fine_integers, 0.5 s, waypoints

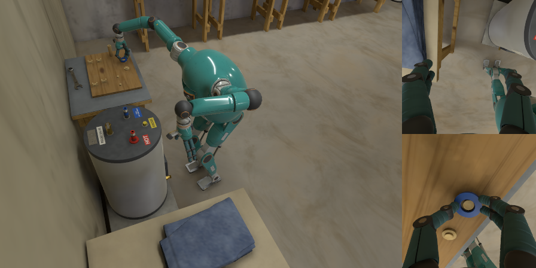R 305 -757 827, 1 0 -100, -93 -37 0, 36, tips 0 -27 144, 12 25 145, -12 28 146. L 424 428 1029, 0 0 -100, 0 -100 0, 126, tips 0 75 145, 12 -74 147, -12 -74 147. Base. Camera 819 1160 2001, -38 -57 -73, -85 52 3
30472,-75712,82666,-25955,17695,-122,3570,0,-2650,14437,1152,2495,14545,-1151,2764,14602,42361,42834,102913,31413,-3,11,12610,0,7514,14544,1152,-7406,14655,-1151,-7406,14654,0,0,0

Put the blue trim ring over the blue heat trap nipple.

31488,-73033,88642,-28315,13557,-109,2070,0,-1450,14137,1151,1795,14445,-1152,1763,14402,42377,42784,102936,31416,-3,9,12610,0,7514,14544,1151,-7405,14654,-1151,-7406,14654,-6,-5,-1
